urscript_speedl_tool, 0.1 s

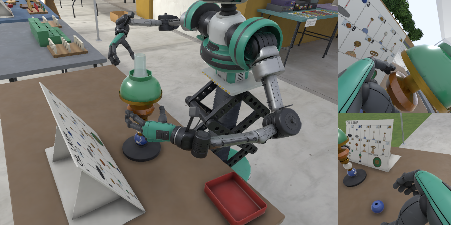R -184 414 1077, 50 72 -49, -70 0 -71, 72, tips 15 3 124, 21 90 125, 4 90 125, -12 91 122, -27 92 108. L -57 437 667, -39 0 92, 92 0 39, 96, tips 15 12 123, 24 -105 125, 7 -105 125, -10 -41 66, -21 -39 59. Base. Camera 618, 3 55 84, 100 -5 0

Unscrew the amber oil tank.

speedl(in_tool([0.000, 0.000, 0.000, 0.00, 0.00, 0.00]), a=5) # right
rq_move(63) # right
set_thumb([0.000, 0.000, 0.000]) # right
set_index([0.000, 0.000, 0.000]) # right
set_middle([0.000, 0.000, 0.000]) # right
set_ring([0.000, 0.000, 0.000]) # right
set_little([0.000, 0.000, 0.000]) # right
speedl(in_tool([0.002, -0.036, 0.032, -1.46, -0.03, -0.06]), a=5) # left
rq_move(0) # left
set_thumb([0.000, 0.000, 0.000]) # left
set_index([0.000, 0.000, 0.000]) # left
set_middle([0.000, 0.000, 0.000]) # left
set_ring([0.000, 0.000, 0.000]) # left
set_little([0.000, 0.000, 0.000]) # left
set_base([0.000, 0.000, 0.00])
